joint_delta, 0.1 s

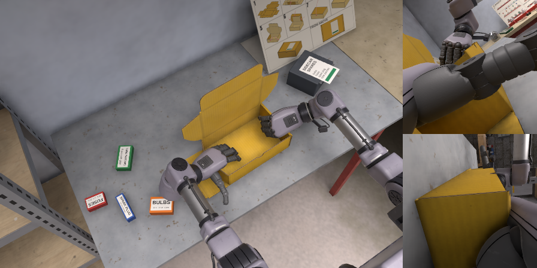R joints 12 1 86 60 -71 -122, 556 -106 28, 67 30 -68, -24 95 19, 21, tips 16 -4 124, 20 34 109, 5 29 106, -9 29 103, -29 51 107. L joints 23 0 64 67 -83 -89, 516 64 -4, 5 -49 -87, -11 86 -49, 81, tips 118 7 27, 24 -91 126, 5 -88 126, -14 -84 122, -37 -92 108. Torso joints 519. Base. Camera 115 309 1028, 46 -20 -86, -52 -85 -8

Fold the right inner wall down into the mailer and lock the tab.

R488506503520517476499t500500500i500500500m500497496r500494493l500500501 L494501495511500494499t500500500i500500500m500502501r500500500l499500500 T499 B500500500
